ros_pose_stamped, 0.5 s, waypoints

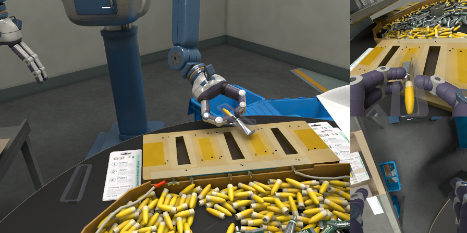R 642 -83 181, 0 -1 -100, 1 100 -1, 126, tips 0 -75 146, 12 74 147, -12 74 147. L 671 477 72, 71 56 -43, 48 -83 -29, 13, tips 0 17 129, 12 -12 130, -12 -16 131. Camera 1341 406 460, -86 -10 -49, -9 100 -5
right_pose: {position: {x: 0.6424, y: -0.0829, z: 0.1805}, orientation: {x: -0.006, y: -1.000, z: 0.003, w: 0.000}}
right_gripper: {position: 0.1261}
right_thumb: {thumb_x: 0.0000, thumb_y: -0.0749, thumb_z: 0.1456}
right_index: {index_x: 0.0115, index_y: 0.0736, index_z: 0.1467}
right_middle: {middle_x: -0.0115, middle_y: 0.0736, middle_z: 0.1467}
left_pose: {position: {x: 0.6715, y: 0.4775, z: 0.0716}, orientation: {x: -0.834, y: -0.143, z: -0.467, w: 0.256}}
left_gripper: {position: 0.0131}
left_thumb: {thumb_x: 0.0000, thumb_y: 0.0167, thumb_z: 0.1292}
left_index: {index_x: 0.0115, index_y: -0.0115, index_z: 0.1297}
left_middle: {middle_x: -0.0115, middle_y: -0.0156, middle_z: 0.1309}

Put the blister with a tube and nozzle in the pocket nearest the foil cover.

right_pose: {position: {x: 0.6424, y: -0.0827, z: 0.1807}, orientation: {x: -0.006, y: -1.000, z: 0.003, w: 0.000}}
left_pose: {position: {x: 0.6934, y: 0.5363, z: 0.0724}, orientation: {x: -0.854, y: -0.017, z: -0.488, w: 0.178}}
left_gripper: {position: 0.0000}
left_thumb: {thumb_x: 0.0000, thumb_y: 0.0127, thumb_z: 0.1272}
left_index: {index_x: 0.0115, index_y: -0.0095, index_z: 0.1287}
left_middle: {middle_x: -0.0115, middle_y: -0.0095, middle_z: 0.1279}
